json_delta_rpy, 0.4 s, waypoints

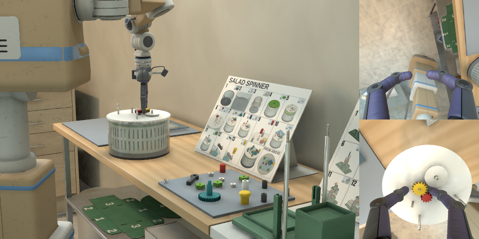R 496 -288 161, 2 0 -100, -100 -9 -2, 43, tips 0 -30 146, 0 29 146. L 481 176 252, -2 1 -100, 32 -95 -2, 26, tips 0 22 130, 0 -21 130. Base. Camera -1320 -586 500, 97 9 -21, 9 -100 -1

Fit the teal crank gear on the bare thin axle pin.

{"right": {"position": {"x": -37.8, "y": -36.9, "z": 19.9}, "rotation": {"roll": 0.5, "pitch": 0.0, "yaw": -8.4}, "grip": 0.30, "thumb": {"thumb_x": 0.0, "thumb_y": 0.9, "thumb_z": 0.7}, "index": {"index_x": 0.0, "index_y": -1.5, "index_z": 0.1}}, "left": {"position": {"x": -0.1, "y": -0.1, "z": 0.1}, "thumb": {"thumb_x": 0.0, "thumb_y": 0.5, "thumb_z": -0.6}, "index": {"index_x": 0.0, "index_y": -0.3, "index_z": 0.1}}, "base": {"forward": -0.7, "left": -0.3, "turn_left": 0.0}}
